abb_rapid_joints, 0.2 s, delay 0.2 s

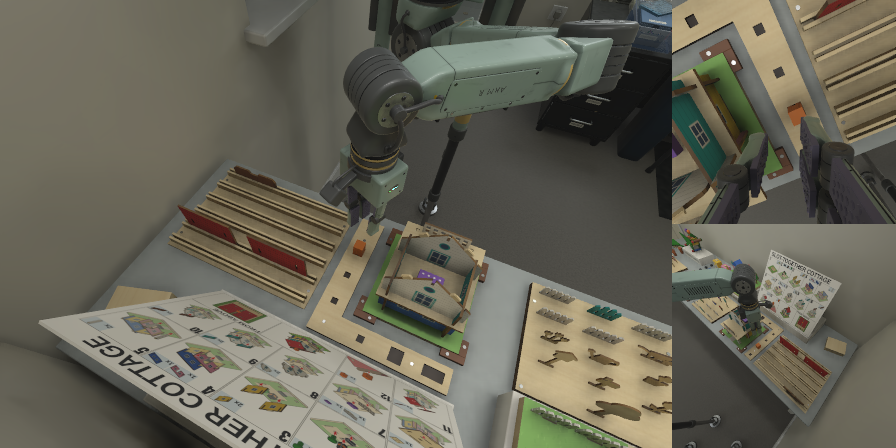R joints -62 110 79 103 68 96 -19, 695 59 154, 0 0 -100, -42 -91 0, 24. Torso joints 607. Base. Camera 1004 153 621, -50 -24 -83, -43 90 -1
MoveAbsJ [-62.1,109.8,78.6,102.6,68.3,96.1,-18.5], vmax, fine, tool0;
g_MoveTo 24.0;
Set_torso [606.6];
Set_base [0.0,0.0,0.0];

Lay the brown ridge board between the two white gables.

MoveAbsJ [-54.2,108.8,78.3,110.0,68.1,94.2,-15.4], vmax, fine, tool0;
Set_base [-0.1,0.0,0.0];
